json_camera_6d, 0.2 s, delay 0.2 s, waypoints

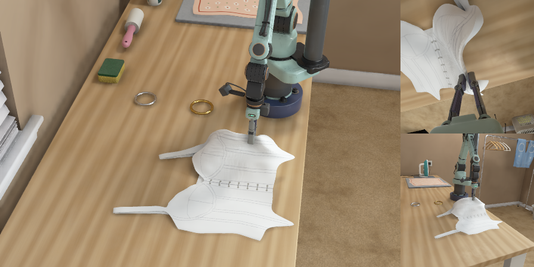R 135 8 1738, -1 78 63, 26 -61 75, 6. Camera 1216, 1 -78 -63
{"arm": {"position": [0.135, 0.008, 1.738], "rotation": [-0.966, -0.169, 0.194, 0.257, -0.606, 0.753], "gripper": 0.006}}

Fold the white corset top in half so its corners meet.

{"arm": {"position": [0.133, 0.010, 1.727], "rotation": [-0.966, -0.170, 0.194, 0.258, -0.606, 0.752], "gripper": 0.004}}
